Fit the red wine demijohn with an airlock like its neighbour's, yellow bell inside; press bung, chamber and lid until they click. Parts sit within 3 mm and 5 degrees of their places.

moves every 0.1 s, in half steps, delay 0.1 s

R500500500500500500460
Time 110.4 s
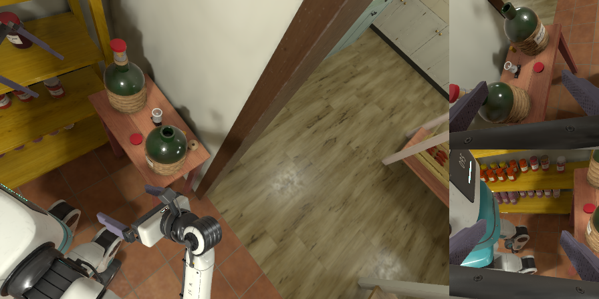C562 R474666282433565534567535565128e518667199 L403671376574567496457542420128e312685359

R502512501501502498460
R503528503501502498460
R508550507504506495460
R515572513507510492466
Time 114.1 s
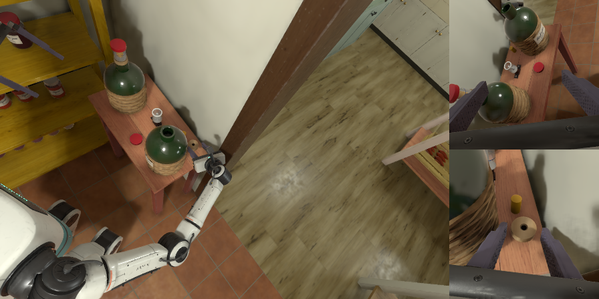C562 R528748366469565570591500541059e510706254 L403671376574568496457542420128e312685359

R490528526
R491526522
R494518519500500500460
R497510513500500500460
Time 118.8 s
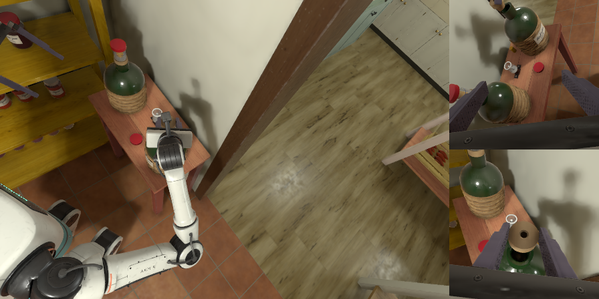C562 R495684359492564576599500510050e519691254 L403671376574568496457542420128e312685359

R502512483
R499518492
R498522499
R500524500
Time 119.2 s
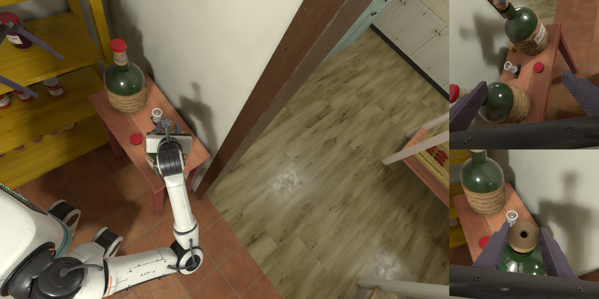C562 R495687355492564576599500510050e519692250 L403671376574567496457542420128e312685359

R501524498
R501524498497500500500
R498532499
R498536499492500501500
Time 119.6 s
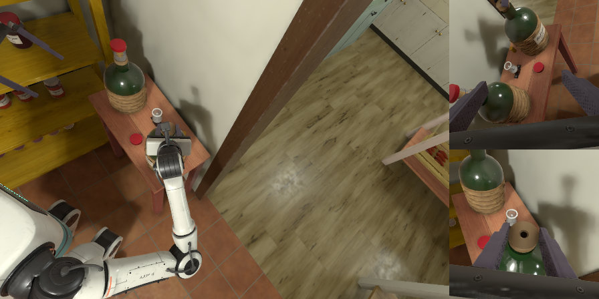C562 R496691355492563577599500510050e519694247 L403671376574567496457542420128e312685359

R500542497487500502500
R498550496485500502500
R498556496483498501500
R500558494483498501500
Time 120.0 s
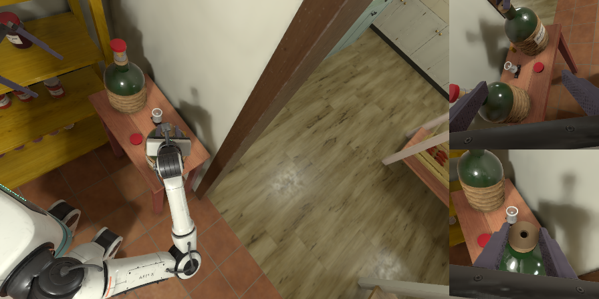C562 R496693356493564576600500510050e518695247 L403671376574567496457542420128e312685359

R500560494
hold
hold
R498546496486498501500
R500530497490498502500
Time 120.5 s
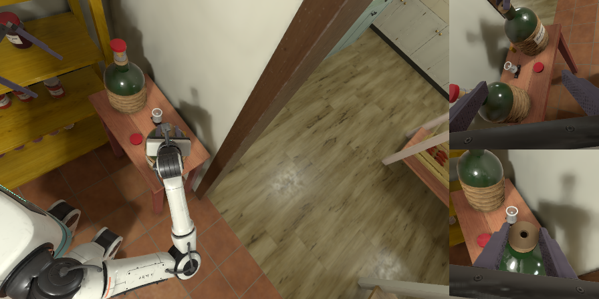C562 R496693356493564576600500510050e518695247 L403671376574567496457542420128e312685359

R500516497494498500500 L507502504497496500500
R500502500500498500500 L509502502494492500500
R500498500 L510502504490488502500
L513504503486482501500
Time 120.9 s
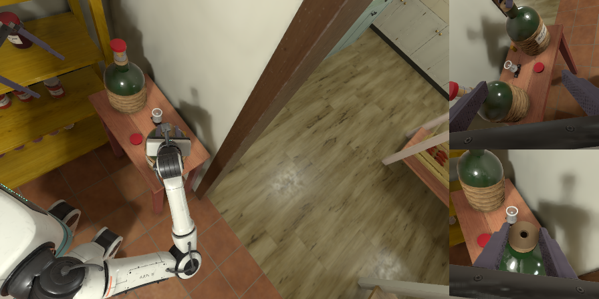C562 R496693356493564576600500510050e518695247 L404672376574568497461540417128e312686359

L516506503484478500500
R501498498500500500512 L516508503483476501500
L517508505483474501500
R500498497500500500540 L517508505482472500500
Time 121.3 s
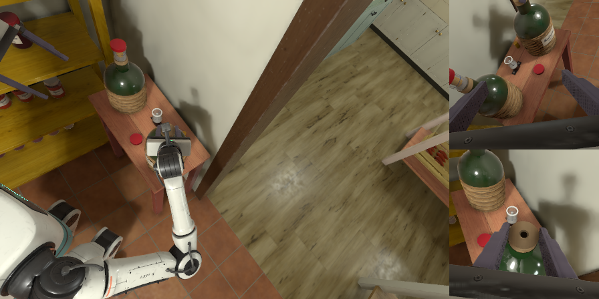C562 R496693356492564576599500510050e518695247 L407673377573568501473530408128e313685360

R501488490500500500540 L519508503480474501500
R502478480500500500540 L517508505480474501500
R504470469500500500520 L517508505482474500500
R503464457 L516508503483474501500
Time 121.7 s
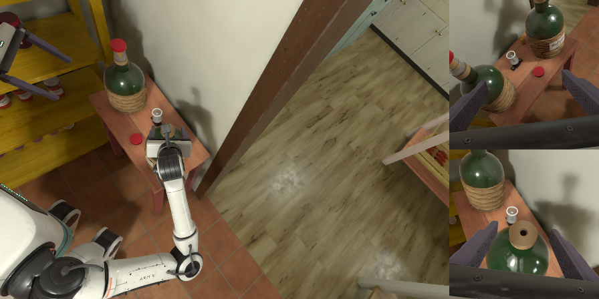C562 R496690353492564576599500510090e519693246 L411675378572569506496513401128e315685361

R505460451 L514506502486476501500
R507464450 L513506503486480501500
R503472460 L509506502489486501500
R503482473 L506504502494492500500
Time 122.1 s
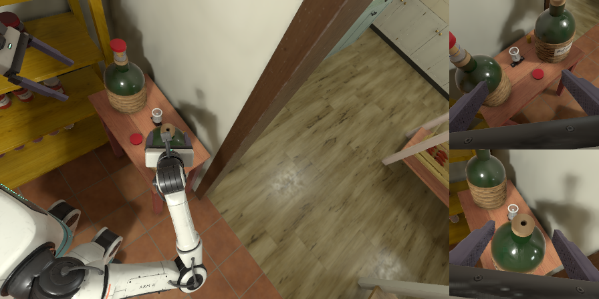C562 R497681342492564576599500510100e522689239 L415676379570571510513502401128e318684362

R501490487 L504502501497496500500
hold
hold
hold
B500500499
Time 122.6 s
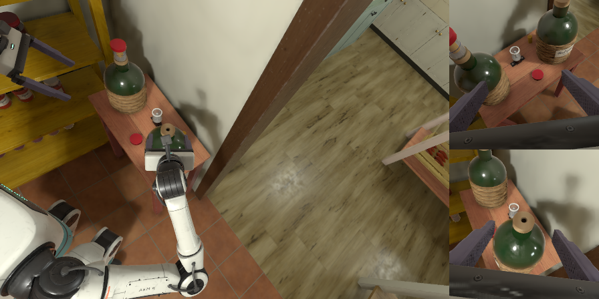C562 R497679339492564576599500510100e523687237 L415677379569571511516500401128e319684363

B500500493
B501500480
R501500498 B502500466
R503500497 B503500453
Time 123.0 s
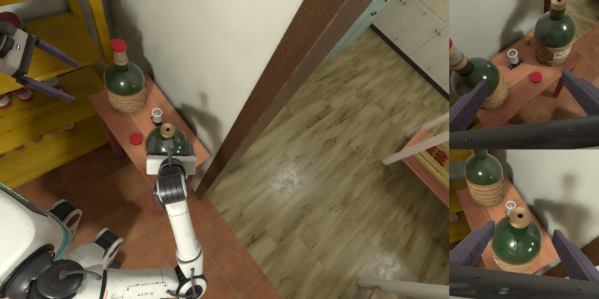C562 R501679335496564576600500506100e522687233 L421677378570571508511500401128e322684365

L501500498 B504500443
R501502498 L501500498 B505500435
L503500499 B505500431
B504499429
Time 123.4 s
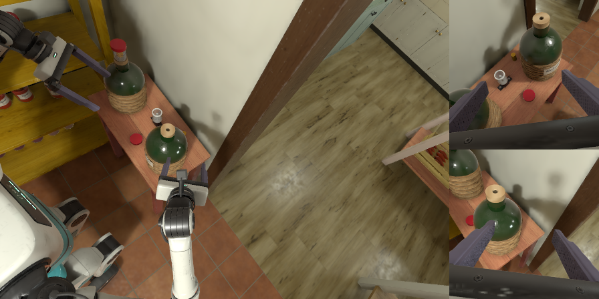C562 R515679315510564576599500488100e518687212 L444677372570571495493500400128e343684376

B504499430
B504500434
R500500500 B504500441
B503500450
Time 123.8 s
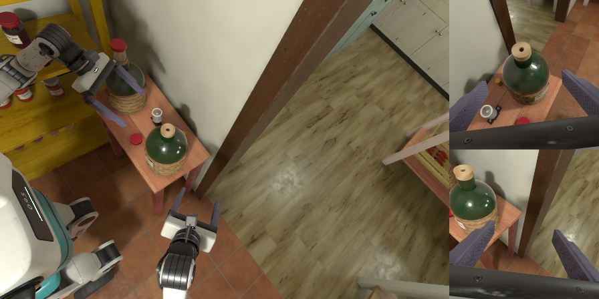C562 R527679288525564572594500467100e507687187 L470677359567571480472500404128e372684385

R500500500 B503500461
R500500502 L498500502 B502500475
R499500504 B501500489
R499500504 L498500502
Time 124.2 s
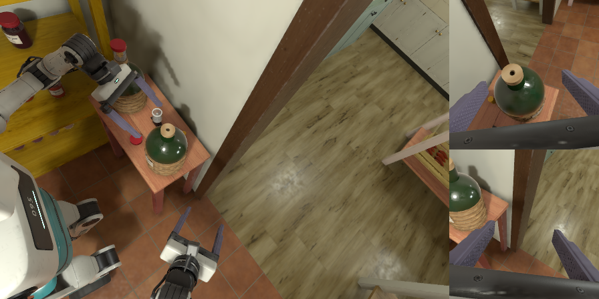C562 R531679275533564569590500457100e499687174 L481677351565571473462500408128e389684387

hold
hold
hold
L496514511500496500460
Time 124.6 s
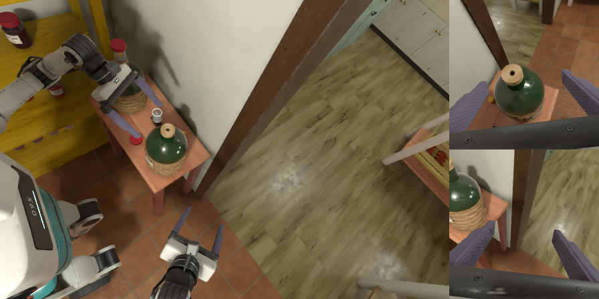C562 R530679275533564569590500457100e499687174 L481677352565571473462500407128e389684388

L494530523500490500460
L491546539500482500460
L489558551500476502500
L488562557500470502460
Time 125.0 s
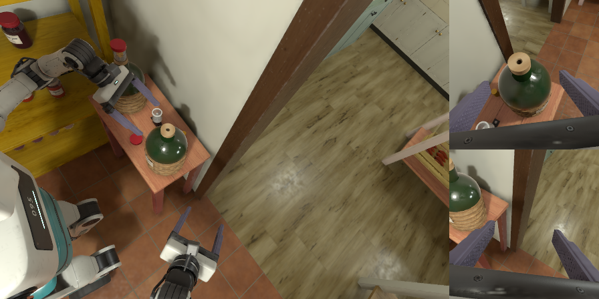C562 R530679275533564569590500457100e499687174 L480683357567571478469500405119e383687388

L487564559500466502476
L488562557502464502500
L490558553502464502500
L491556549500464502500
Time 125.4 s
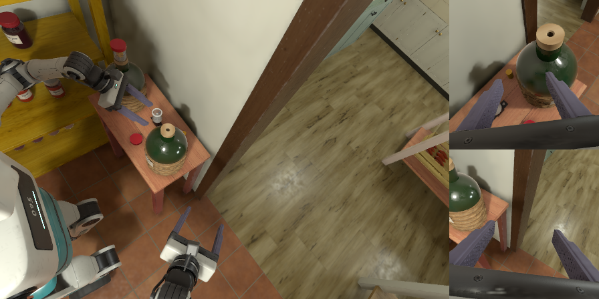C562 R530679275533564569590500457100e499687174 L477699371569572498498499400074e369690387

L489558549500464502500
L488560547500464502500
L488562547500464502500
L489566549502464502500
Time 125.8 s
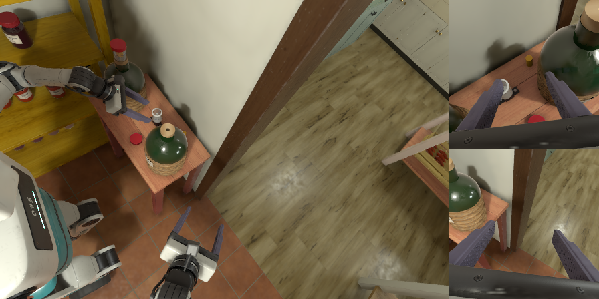C562 R530679275533564569590500457100e499687174 L474712382566573516525499403074e363693385

L492572547502466502500
L494572544500470502500
L497566538500474502500
L503550529502482502500
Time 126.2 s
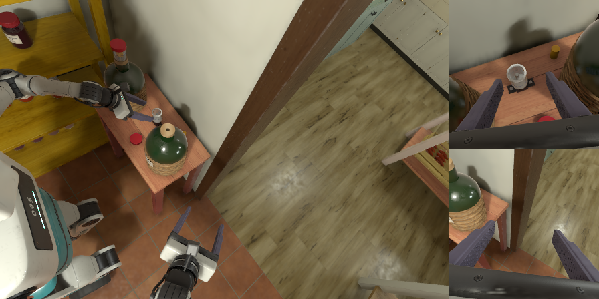C562 R530679275533564569590500457100e499687174 L473727392559574532548499412074e362698382

L507534518502490500500
L507516507
L502506502500498500500
hold
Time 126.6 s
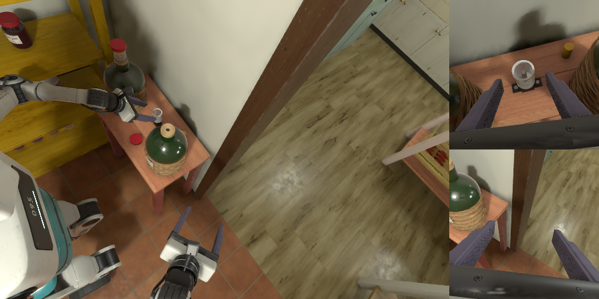C562 R530679275533564569590500457100e499687174 L474734395556574537554500416074e363703379

hold
L506508503
L513520506
L518534511
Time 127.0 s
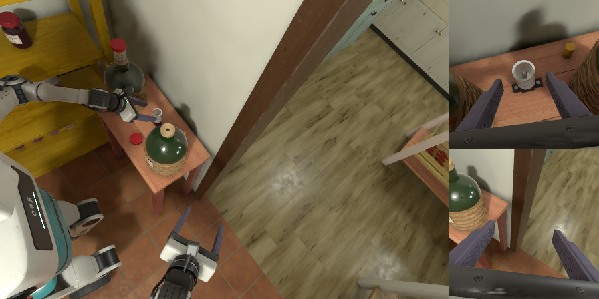C562 R530679275533564569590500457100e499687174 L475735396556574537555500416074e364703379

L522540516
L523544516
L524542514
L520532512
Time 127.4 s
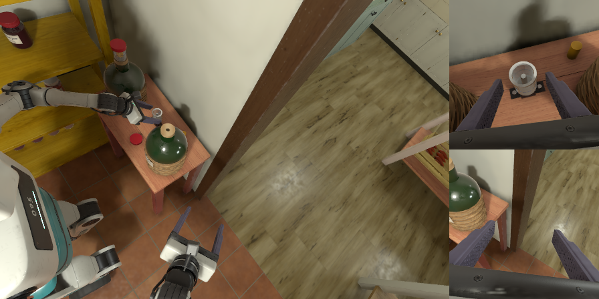C562 R530679275533564569590500457100e499687174 L480744399556574537555500416074e367707377

L515522509500500500460
L507514505500500500460
L502506502500500500460
L498502500500500500460
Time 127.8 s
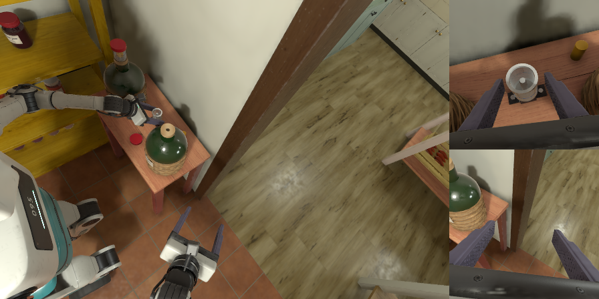C562 R530679275533564569590500457100e499687174 L482749401556574537554500416059e370709376

L498502500500500500460
L500502500500500500490
L500502500500500500490
L500502500500500500490
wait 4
L500486500
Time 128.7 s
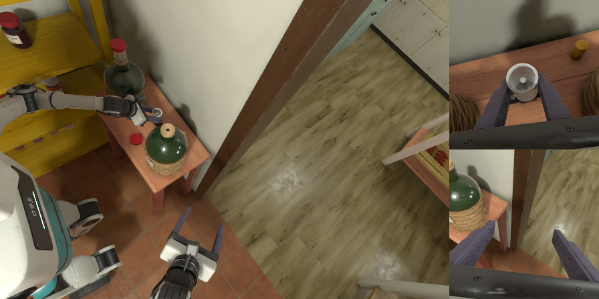C562 R530679275533564569590500457100e499687174 L482749401556574537554500416044e370709376

L500470500
L500454498500502500500
L503444494500504500500
L507430483500510500500
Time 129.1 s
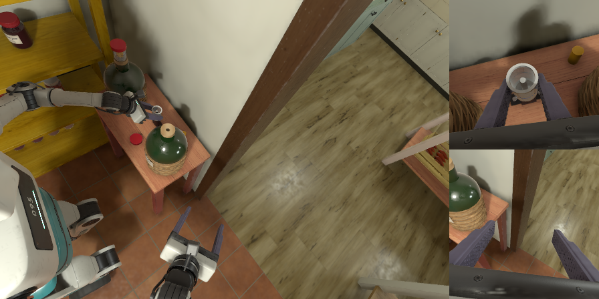C562 R530679275533564569590500457100e499687174 L482742400556574536554500416044e370707377

L512418470500516500500
L515414462500522500500
L516414458500526500500
L516412456498528500500
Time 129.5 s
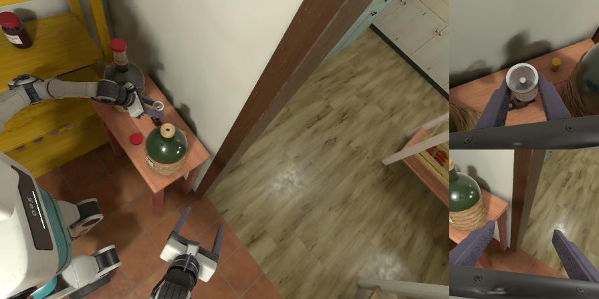C562 R530679275533564569590500457100e499687174 L485724393561574528542500409044e374702381

L518412455498530500500
L518414455500532500500
L516414454500534500500
L515414452500534500500
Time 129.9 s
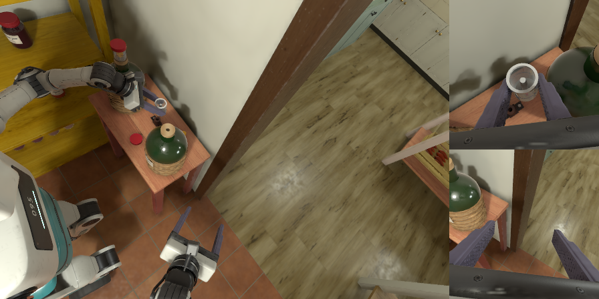C562 R530679275533564569590500457100e499687174 L488704383565575513519500402044e381695384

L515414452500532500500
L517414452498532498500
L517418450498530498500e562466497
L518428444500526500500
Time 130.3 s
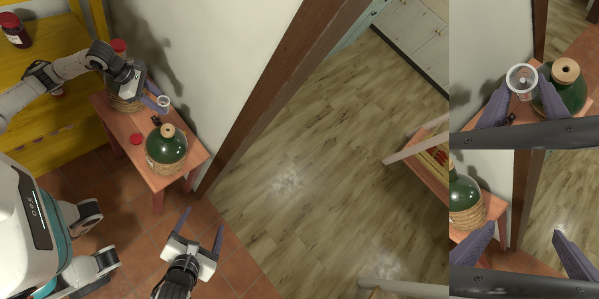C562 R530679275533564569590500457100e499687174 L492685373567574496494500400044e391687386

L519444438500522500500
L519468436500518500500
L519490440500514500500
L515502452500508498500
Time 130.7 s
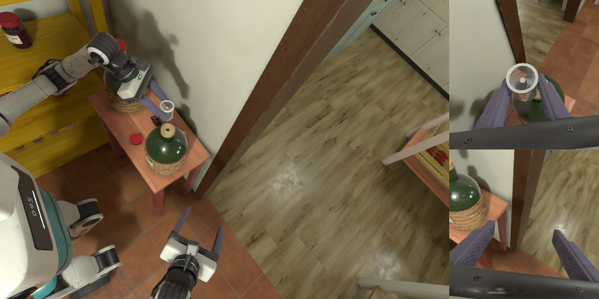C562 R530679275533564569590500457100e499687174 L496675359565575485478500403044e404681384

L510508465498506498500
L505506483
hold
hold
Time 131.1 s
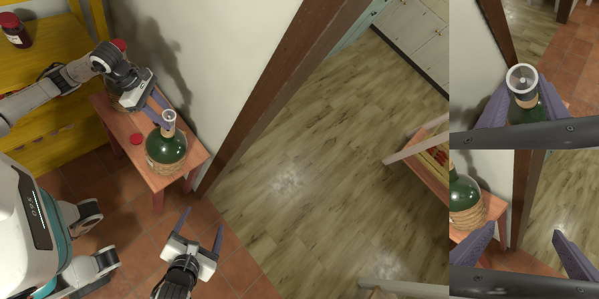C562 R530679275533564569590500457100e499687174 L498676353565574482474500403044e407682383

L500508502
L499518504
L500522502
L498522500
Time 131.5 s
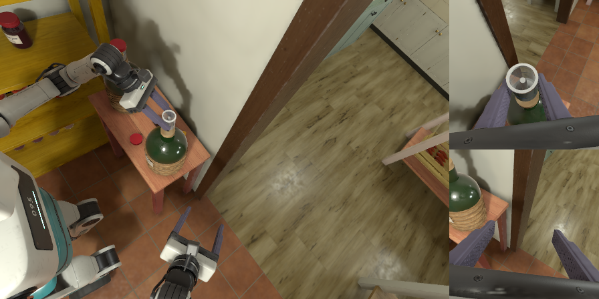C562 R530679275533564569590500457100e499687174 L498679353565574482474500403044e406683383

L498522500
L500524500
L500524500502500502500
L500522500
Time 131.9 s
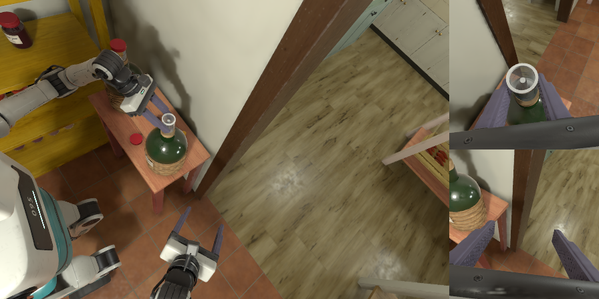C562 R530679275533564569590500457100e499687174 L498684353565574482474500403044e404686383

L500522500499500504500
L498524500499500506500
L498532500501500508500
L498540500500500510500
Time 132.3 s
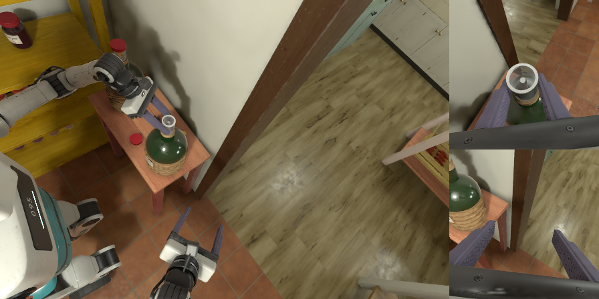C562 R530679275533564569590500457100e499687174 L498686353565574483474500403044e403687383

L498542500
hold
L498540498500500512500
hold
L498538498
L498530500501500508500
L498520500501500506500
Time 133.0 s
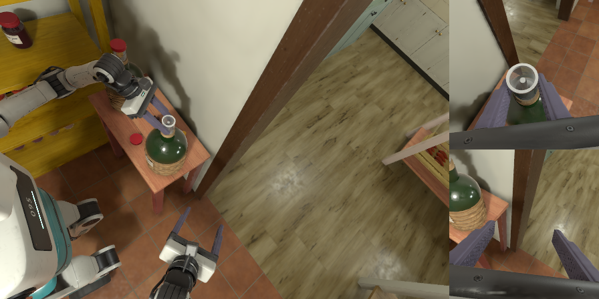C562 R530679275533564569590500457100e499687174 L498686353565574483474500403044e402687383

L500508500499502504500
L500500500500502500500
L500496500500500500500
hold
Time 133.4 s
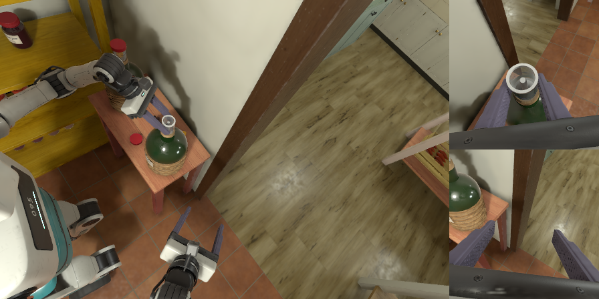C562 R530679275533564569590500457100e499687174 L498686353565574483474500403044e402687383

hold
L500498500500500500512
hold
hold
hold
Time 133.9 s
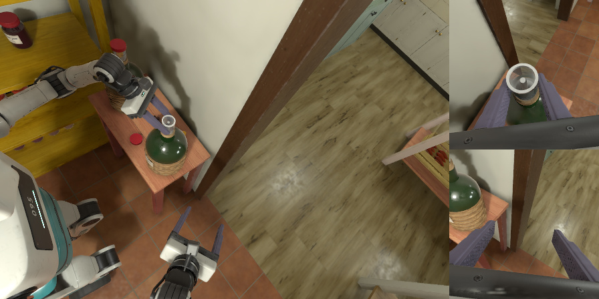C562 R530679275533564569590500457100e499687174 L498686353565574483474500403054e402687383

L500498500500500500516
L498484500e511496498
L496468499
L491456503
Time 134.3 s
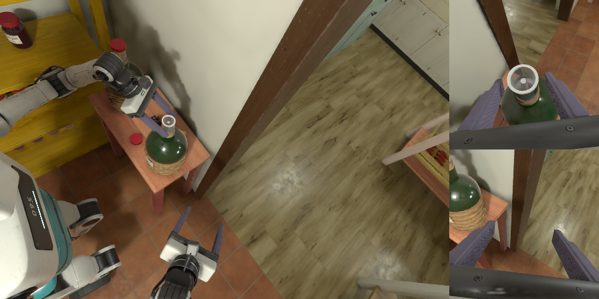C562 R530679275533564569590500457100e499687174 L498684353565574483474500403072e403687383

L486448508
L478450520500502500500
L469460535500506500500
L470478554500506500500
